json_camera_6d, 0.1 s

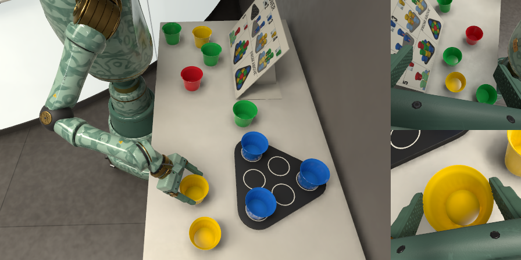R -2 180 872, 71 52 47, -24 81 -54, 86. L 40 -709 1016, 11 99 12, -99 10 8, 110. Base. Camera 899, -1 -55 -83
{"right": {"position": [-0.002, 0.180, 0.872], "rotation": [0.664, -0.264, -0.700, -0.242, 0.809, -0.535], "gripper": 0.086}, "left": {"position": [0.040, -0.709, 1.016], "rotation": [-0.064, 0.127, -0.990, -0.992, 0.104, 0.077], "gripper": 0.110}, "base": [0.000, 0.000, 0.000]}

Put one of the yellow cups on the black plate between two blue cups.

{"right": {"position": [-0.002, 0.180, 0.872], "rotation": [0.664, -0.264, -0.700, -0.243, 0.809, -0.535], "gripper": 0.081}, "left": {"position": [0.040, -0.709, 1.016], "rotation": [-0.064, 0.126, -0.990, -0.992, 0.104, 0.077], "gripper": 0.110}, "base": [0.000, 0.000, 0.000]}
